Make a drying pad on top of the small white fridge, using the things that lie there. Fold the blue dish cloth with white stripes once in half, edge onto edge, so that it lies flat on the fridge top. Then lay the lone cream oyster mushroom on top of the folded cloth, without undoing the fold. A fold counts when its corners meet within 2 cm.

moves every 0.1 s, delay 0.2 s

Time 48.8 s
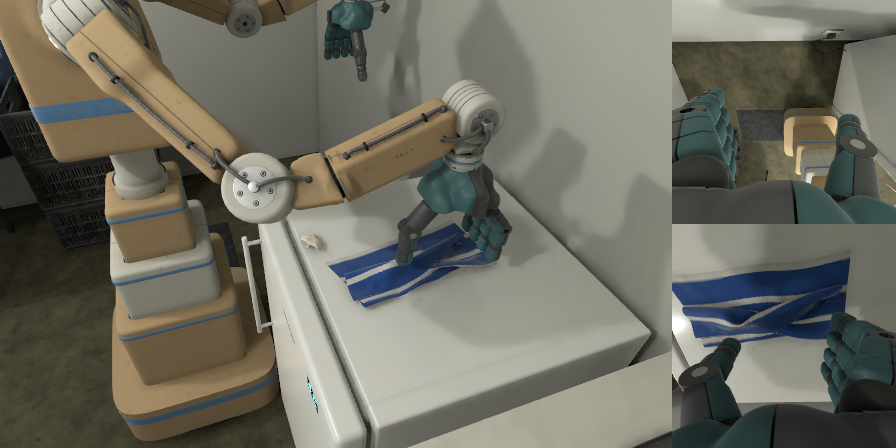C540 R549645405500600500596500528126t500422681i543574684m514574684r486574684l457574684e471600395 L511639602500600500533500406156t500597680i543407683m514407683r486407683l457407683e433601592

R490502502500516501500t500510500i500489500m500489500r500489500l500489500
R490502503500516501500t500510500i500489500m500489500r500489500l500489500
R490502503501516500500t500510500i500489500m500489500r500489500l500489500
R490502502501516500500t500510500i500489500m500489500r500489500l500489500
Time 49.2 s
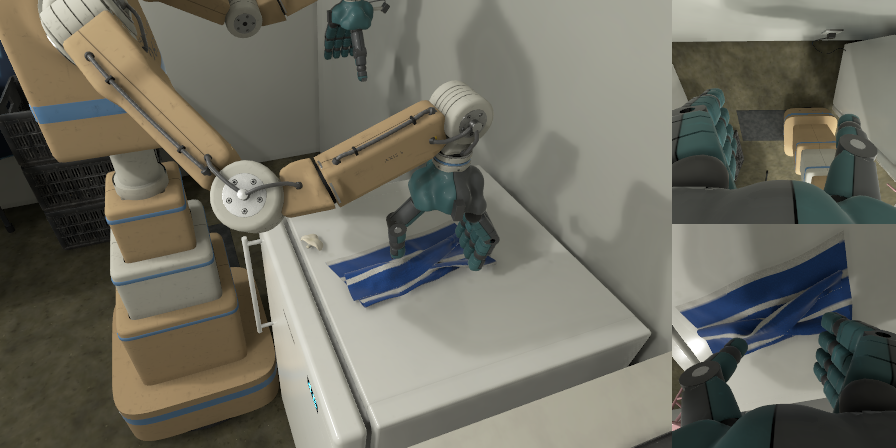C540 R545645405501600500600499503103t500432681i543561684m514561684r486561684l457561684e467601391 L511639602500600500533500406156t500597680i543407683m514407683r486407683l457407683e433601592

R490502501500515501500t500511500i500488500m500488500r500488500l500488500
R490502502500515501500t500511500i500495500m500495500r500495500l500495500
R490502503500516500500t500511500i500495500m500495500r500495500l500495500
R490502502500516500500t500500499i500499500m500499500r500499500l500499500
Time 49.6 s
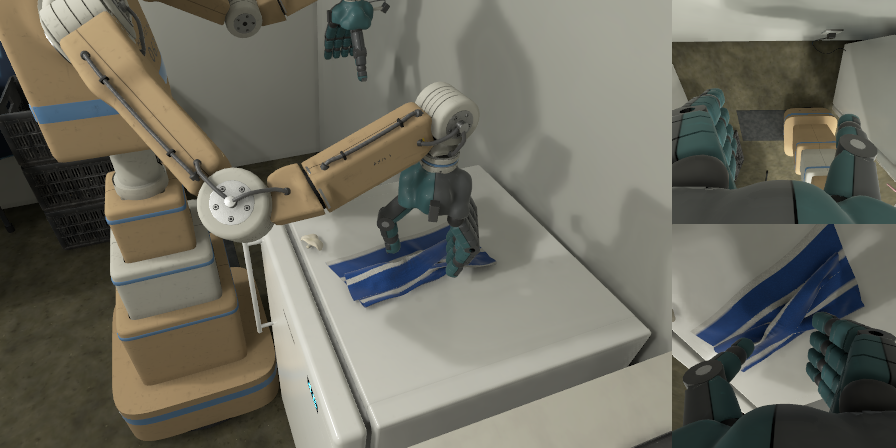C540 R540646405501600500598499479080t500442681i543548684m514548684r486548684l457548684e464602388 L511639602500600500533500406156t500597680i543407683m514407683r486407683l457407683e433601592

R491502502500515501500t500505499i500495499m500495499r500495499l500495499
R491502502500515501500t500502500i500497500m500497500r500497500l500497500
R490502502500516501500t500505500i500498500m500498500r500498500l500498500
R490502502500516501500t500505500
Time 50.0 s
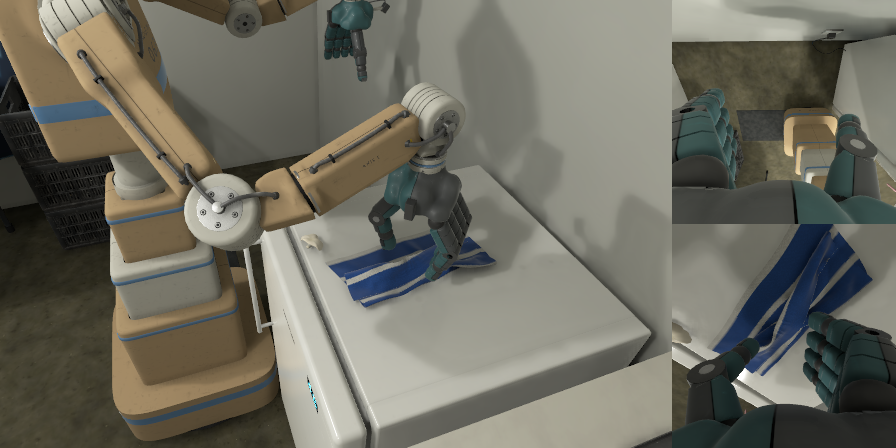C540 R536646405502600499589498455069t500449681i543544684m514544684r486544684l457544684e460602384 L511639602500600500533500406156t500597680i543407683m514407683r486407683l457407683e433601592

R490502503500516501500t500509498i500496499m500496499r500496499l500496499
R490502503500515500500t500502500i500500499m500500499r500500499l500500499
R490503502500515500500t500501500i500501500m500501500r500501500l500501500
R491502502500516501500
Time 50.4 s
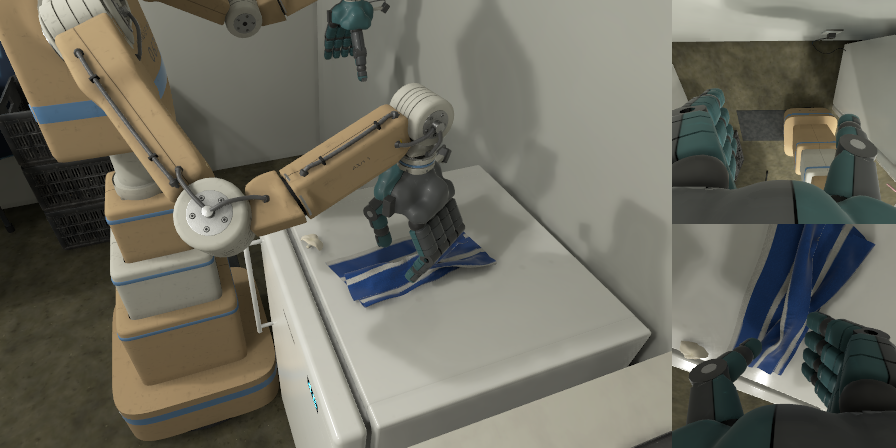C540 R532646405502600499575498434061t500454680i543541684m514541684r486541684l457541684e457602381 L511639602500600500533500406156t500597680i543407683m514407683r486407683l457407683e433601592

R491502503500516501500
R491502503500516501500
R491504502500514501500
R494513502500508501500
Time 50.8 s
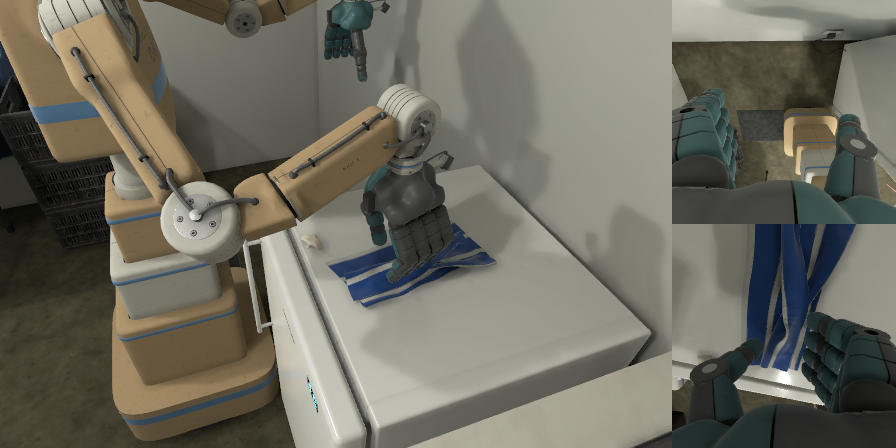C540 R527647404502600498557497418061t500455680i543542683m514542683r486542683l457542683e454602378 L511639602500600500533500406156t500597680i543407683m514407683r486407683l457407683e433601592

R498523503
R500525503
R501520503500500500500
R501514503
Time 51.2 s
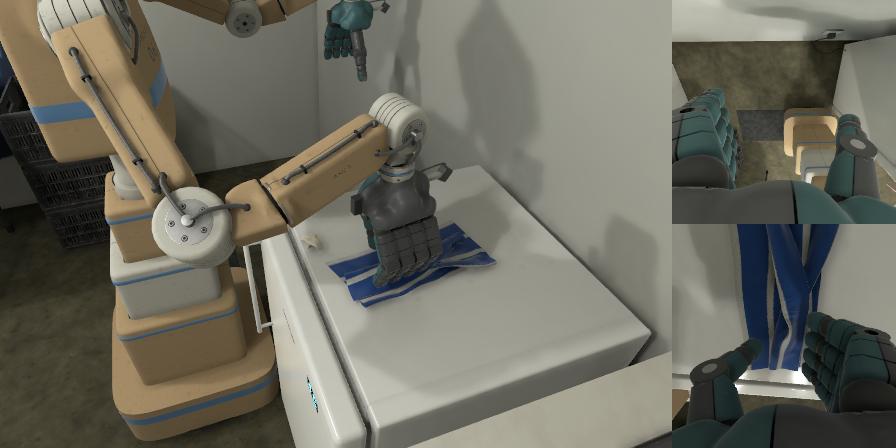C540 R524652404501600498544498410061t500455680i543542683m514542683r486542683l457542683e451604378 L511639602500600500533500406156t500597680i543407683m514407683r486407683l457407683e433601592

R500510503
R500506503
hold
hold
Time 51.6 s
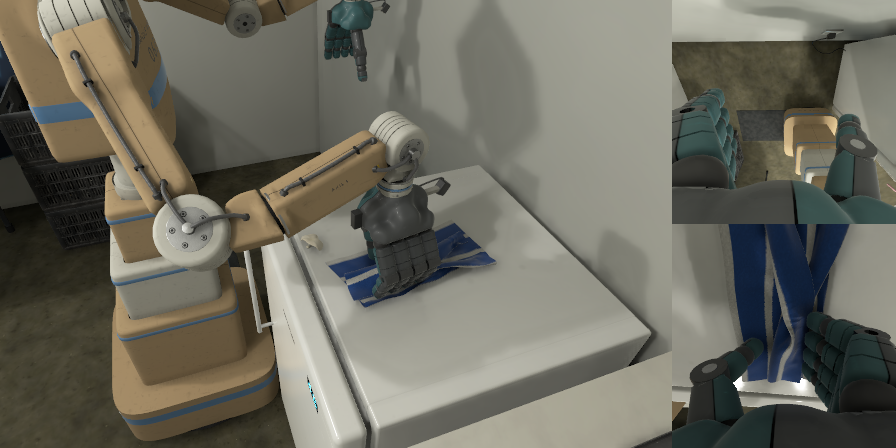C540 R525658404501600498544498410061t500455680i543542683m514542683r486542683l457542683e449608379 L511639602500600500533500406156t500597680i543407683m514407683r486407683l457407683e433601592

R501503501t500497500i500502500m500502500r500502500l500502500
R501504500t500496500i500503500m500503500r500503500l500503500
R502504499t500494501i500504500m500504500r500504500l500504500
R502504499
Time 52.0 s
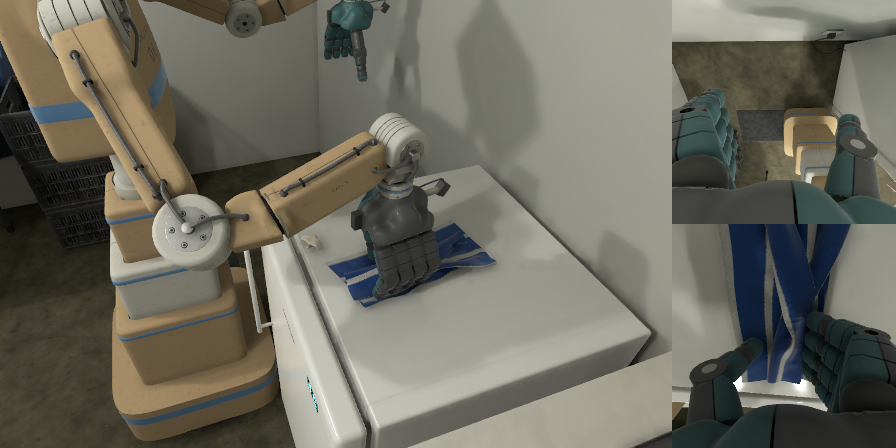C540 R525658404501600498544498410062t500454680i543542683m514542683r486542683l457542683e449608379 L511639602500600500533500406156t500597680i543407683m514407683r486407683l457407683e433601592

R501504499t500492501i500505500m500505500r500505500l500506500
R501504500t500494500i500503500m500503500r500503500l500503500
R501504500t500491500i500506500m500506500r500506500l500506500
R501505500t500493500i500503500m500504500l500503500
